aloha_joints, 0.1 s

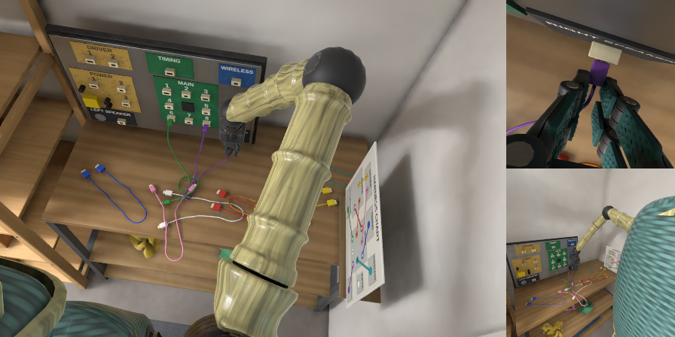R joints 114 34 19 95 -74 -31 62, 771 -384 841, 11 -5 -99, -33 -94 0, 15. Torso joints 760. Camera 33 -214 1954, 49 -17 -85, -21 -98 8
[1.982, 0.591, 0.324, 1.653, -1.284, -0.542, 1.081, 0.13, 0.760]

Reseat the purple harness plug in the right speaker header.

[1.993, 0.587, 0.310, 1.676, -1.297, -0.529, 1.101, 0.00, 0.760]
